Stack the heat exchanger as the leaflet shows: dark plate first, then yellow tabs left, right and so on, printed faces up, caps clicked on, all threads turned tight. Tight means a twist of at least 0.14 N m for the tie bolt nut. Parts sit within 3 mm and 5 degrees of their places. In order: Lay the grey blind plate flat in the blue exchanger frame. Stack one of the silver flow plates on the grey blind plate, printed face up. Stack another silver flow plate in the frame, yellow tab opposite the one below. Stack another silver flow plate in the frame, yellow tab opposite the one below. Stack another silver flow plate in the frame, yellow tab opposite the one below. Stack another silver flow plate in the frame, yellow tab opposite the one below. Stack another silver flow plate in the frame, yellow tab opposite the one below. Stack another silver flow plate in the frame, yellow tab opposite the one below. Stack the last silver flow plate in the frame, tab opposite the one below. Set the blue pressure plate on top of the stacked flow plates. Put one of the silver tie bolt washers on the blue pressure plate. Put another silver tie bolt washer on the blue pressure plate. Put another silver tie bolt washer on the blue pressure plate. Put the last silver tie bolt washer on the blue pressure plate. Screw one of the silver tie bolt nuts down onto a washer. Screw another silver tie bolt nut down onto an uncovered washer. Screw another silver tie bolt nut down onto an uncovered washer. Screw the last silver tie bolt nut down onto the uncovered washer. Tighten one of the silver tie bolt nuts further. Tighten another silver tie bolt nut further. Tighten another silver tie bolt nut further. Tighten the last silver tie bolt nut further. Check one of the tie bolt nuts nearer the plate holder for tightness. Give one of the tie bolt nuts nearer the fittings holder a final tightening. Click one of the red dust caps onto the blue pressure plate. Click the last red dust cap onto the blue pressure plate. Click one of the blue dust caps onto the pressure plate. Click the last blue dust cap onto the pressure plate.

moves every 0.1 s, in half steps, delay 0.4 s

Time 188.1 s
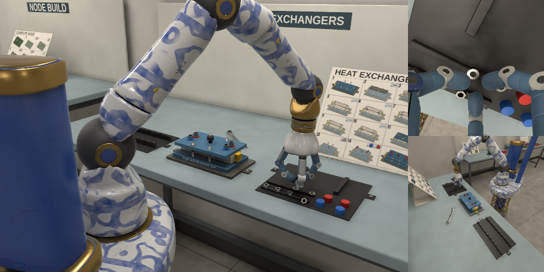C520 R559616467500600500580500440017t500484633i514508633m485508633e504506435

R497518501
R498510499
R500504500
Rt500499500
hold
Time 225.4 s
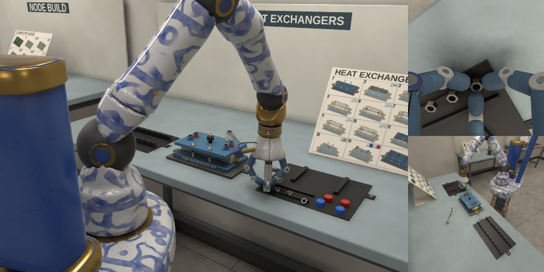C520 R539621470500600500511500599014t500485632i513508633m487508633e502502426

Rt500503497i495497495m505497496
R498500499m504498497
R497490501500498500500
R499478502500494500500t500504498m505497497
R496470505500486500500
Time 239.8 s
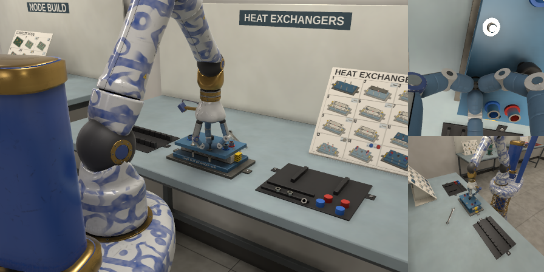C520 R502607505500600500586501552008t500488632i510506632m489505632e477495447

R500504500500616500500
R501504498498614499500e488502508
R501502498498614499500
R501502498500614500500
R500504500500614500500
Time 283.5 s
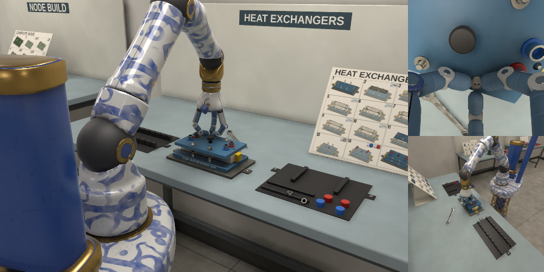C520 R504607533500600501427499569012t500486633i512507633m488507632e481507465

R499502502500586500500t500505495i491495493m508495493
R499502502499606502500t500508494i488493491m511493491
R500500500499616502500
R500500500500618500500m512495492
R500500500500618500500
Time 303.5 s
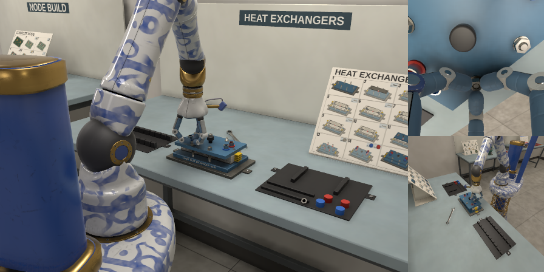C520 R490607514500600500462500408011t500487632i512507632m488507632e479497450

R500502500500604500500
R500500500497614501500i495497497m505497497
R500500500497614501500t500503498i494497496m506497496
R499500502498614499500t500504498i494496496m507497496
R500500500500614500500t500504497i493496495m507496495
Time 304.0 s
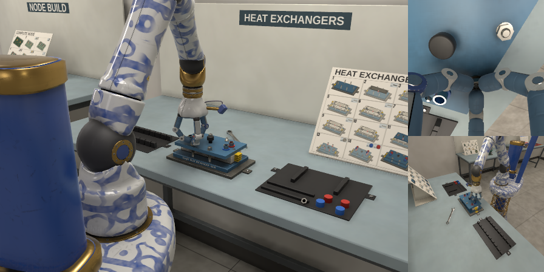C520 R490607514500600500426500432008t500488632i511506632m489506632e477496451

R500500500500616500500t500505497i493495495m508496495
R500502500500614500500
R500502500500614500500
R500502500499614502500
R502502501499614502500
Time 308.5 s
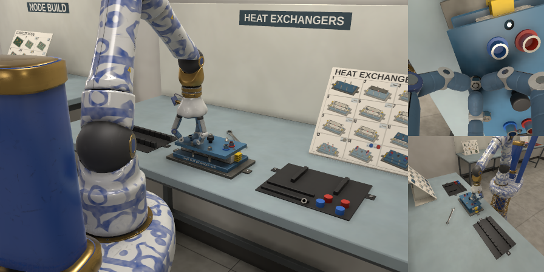C520 R489607515501600500599499517014t500485632i513507632m487507632e457496458

R500500500500386500500
R500500500500384500500
R500500500500384500500
R500500500501384498500
R500500500501386498500
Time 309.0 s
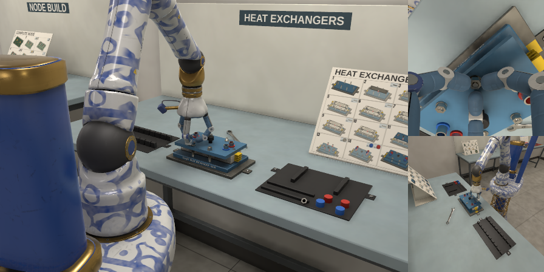C520 R489607515500600501522499598014t500485632i513507632m487507632e463495456

R501500498500384500500e514502497
R502500501500384500500
R500500500500384500500
R501500498501386498500
R500500500503386499500
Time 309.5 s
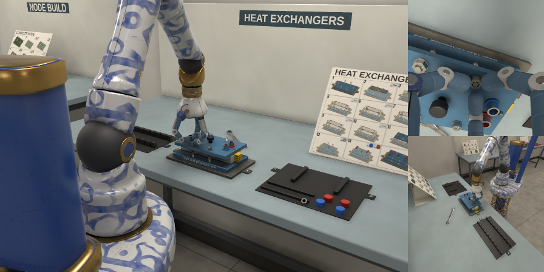C520 R490607515500600500425500566014t500485632i513507632m487507632e469495454

R500500500502384501500
R500502500500384500500t500500501
R500502500501384498500
R500502500501394498500
R501500498500434500500
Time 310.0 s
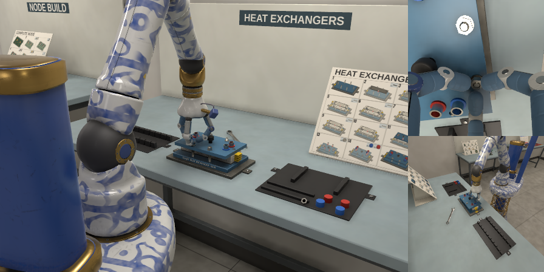C520 R490607515500600501406500466014t500485632i513507632m487507632e473496452

R500500500500476500500
hold
R500500500500500500500
hold
hold
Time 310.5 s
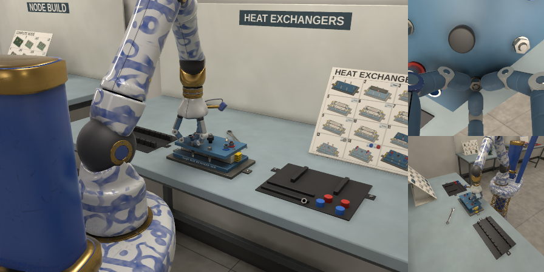C520 R490608514500600500463500407014t500485633i513507632m487507632e479497450

R500500500500502500500t500503500i498499500m502499500
R500500500500506500500t500505500i496498500m504498500
R500500500500510500500t500505500m504498500
R500500500500516500500t500505500i496498500m504498500
R500500500500534500500t500501499i499499499m502499499
R500502500499558502500t500503497i496498496m505497496
R500502500499586502500i495497496
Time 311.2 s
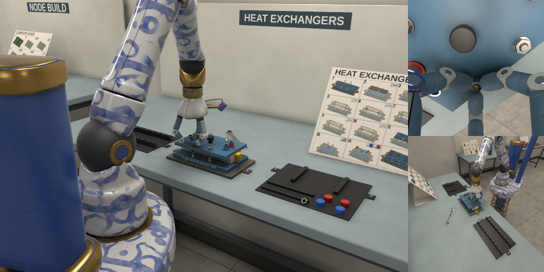C520 R490608515500600500461500408011t500487633i512507632m488507632e479497450

R500502500500604500500i495498497
R500500500500612500500m504497497
R500500500498614499500
R500502500497614501500
R499502502499616502500
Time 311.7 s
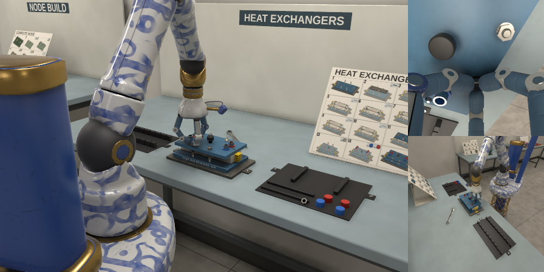C520 R490608515500600500426500433008t500489632i511506632m489506633e477497451

R499502502500616500500
R499502502500614500500
R499502502500614500500
R499502502499614502500
R499502502499614502500
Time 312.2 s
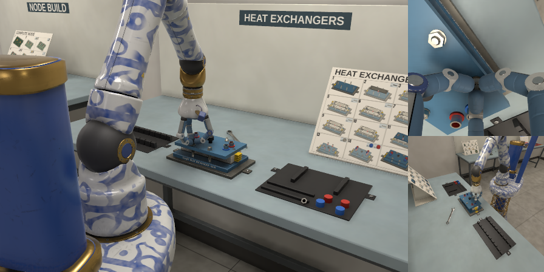C520 R490608514500600500402500521008t500489632i511506632m489506632e471496453

R499502502500614500500
R499502502498616499500t500504498i494497496m505498497
R501502503499614502500
R501502503500614500500t500505497i493496495m507497496
R502502501500614500500
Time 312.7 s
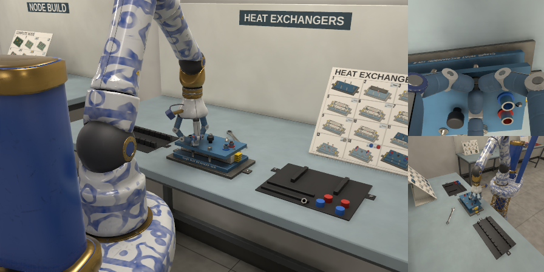C520 R489608514500600501481499598008t500489632i511506632m489506632e465496455

R502502501500614500500t500506496i492496494m508497495
R502502501500616500500
R500502500500616500500
R500502500500614500500
R502502501500614500500
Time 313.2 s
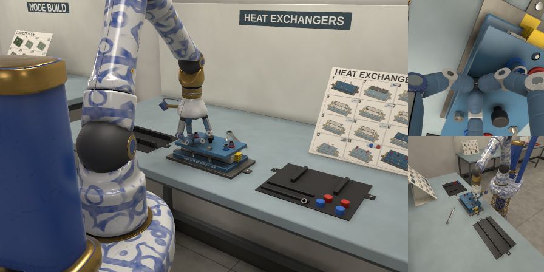C520 R489608514500600500577500564008t500489632i510506632m489505632e460496458

R502500501500614500500
R502500501500616500500
R500500500500616500500
R500500500500614500500
R500500500500614500500
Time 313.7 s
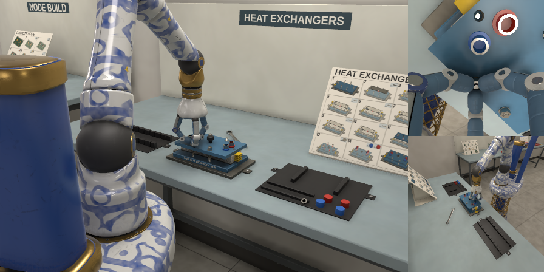C520 R489608514500600500593500464008t500489632i510506632m489505632e454497460

R500500500500614500500
R500500500501606498500
R500500500501568498500
R500500500500526500500
Rt500504498i493496495m507497496
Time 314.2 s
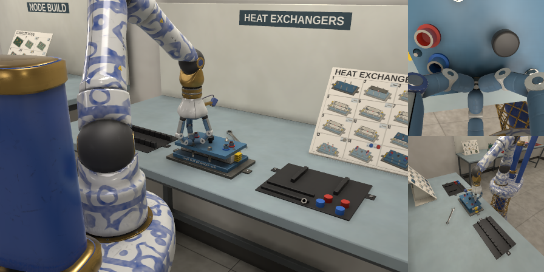C520 R489608515500600500514500401008t500489632i510506632m489506632e447499464

Ri495496496m505498497
Rt500503498i496497497m504498497
R500498500t500501499i499499499m501499499
R500498500500498500500t500499500i501500500m499500500
R500498500500490500500t500498500i501501500m499501500
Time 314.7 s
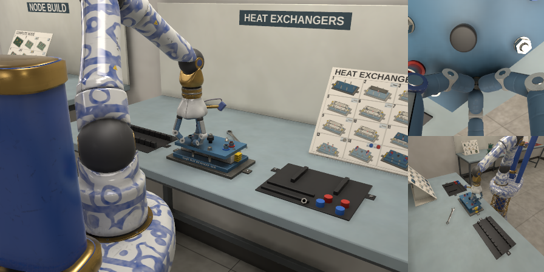C520 R489608515500600500463500407007t500489632i510506632m489506632e443501465

R500498500500480500500t500497500i502501500m498501500
R500498500500466500500t500497500m498502500
R500498500500454500500i502501500
R500498500500440500500
R500500500501426498500t500499500
R500500500501414498500
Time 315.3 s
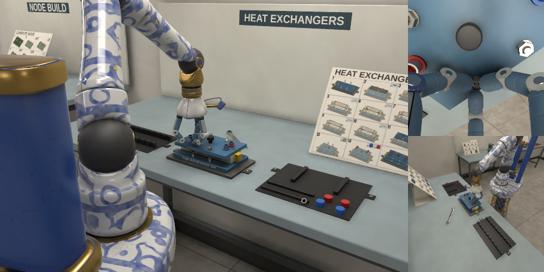C520 R489608515500600500470500405010t500487632i511507632m488506632e443500465

R500500500500404500500
R501500498500396500500
R501500498501392498500
R500500500501392498500
R500500500501392498500
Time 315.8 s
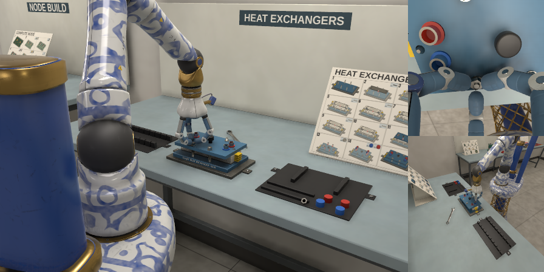C520 R489607515501600501538500408014t500485632i513508632m487508632e448498462

R500498500501392498500
R501498498499392497500
R500500500499392497500
R500500500501390498500
R500500500501392496500
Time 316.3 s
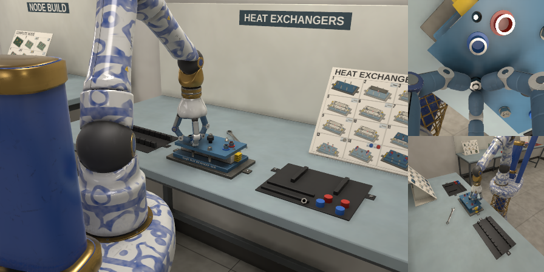C520 R489607515501600502598499482014t500485632i513508632m487508632e454496459

R500500500500392496500
R500500500500392496500
R500500500500390496500
R501500498500390496500
R500500500500392496500e513500494
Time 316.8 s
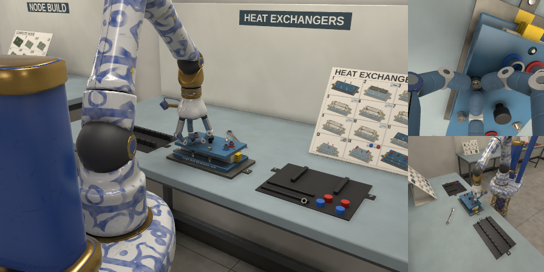C520 R489607515502600503568496574014t500485632i513508632m487508632e460495456

R502498501500394496500
R500498500500392496500
R500500500500390496500
R500500500500392494500
R500500500500392494500
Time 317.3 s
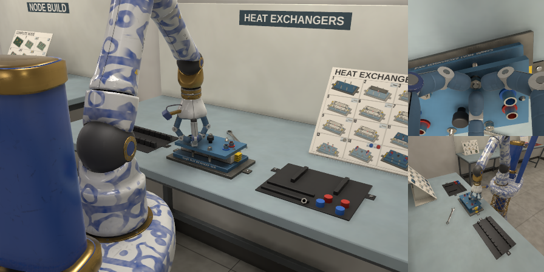C520 R490607515502600504473496596014t500485632i513508632m487508632e465495454

R501500498500392494500
R501500498498390493500
R500498500498392493500
R500498500500396494500
R500500500500400494500
